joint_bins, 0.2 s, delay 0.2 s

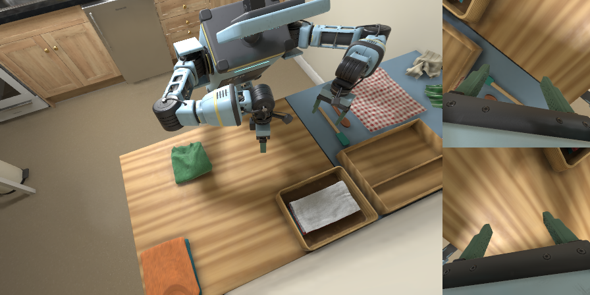R joints 137 32 -84 103 98 -94 7, 511 -110 994, 15 7 -99, 90 -42 11, 90. L joints 138 44 -86 107 100 -92 0, 510 178 991, 14 -10 -98, -90 -43 -9, 90. Torso joints 326. Base. Camera 846 -377 1704, -45 13 -88, 36 93 -5

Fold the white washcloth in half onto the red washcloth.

128 129 128 130 128 128 130 208 128 128 128 129 128 128 128 209 128 128 128 128
